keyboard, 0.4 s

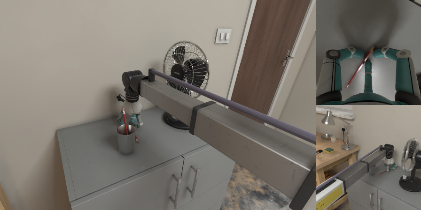R -104 475 726, -5 99 10, 93 1 36, 24, tips 0 -20 133, 18 10 133, -17 10 131. Camera 475, 2 44 90, 100 -6 0

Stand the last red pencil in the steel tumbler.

> x5 thumb 0 5 -1 index -4 -2 0 middle 3 -1 0
